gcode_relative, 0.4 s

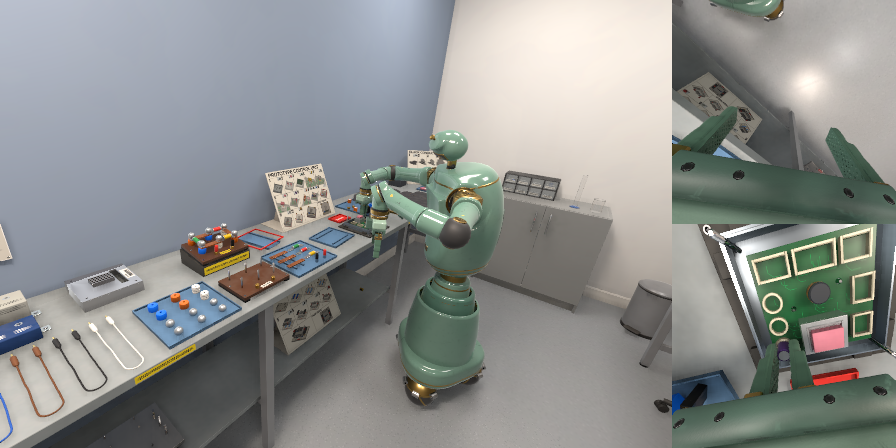R 469 -230 48, 1 -1 -100, 55 84 0, 14. L 433 331 123, 1 0 -100, -1 100 0, 110. Base. Camera 535 1407 627, 4 -93 -37, -100 -7 7

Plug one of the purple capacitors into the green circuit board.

T1 G91 G1 X-0.2 Y0.0 Z-1.4 A0.3 B0.0 C0.0 S29.2
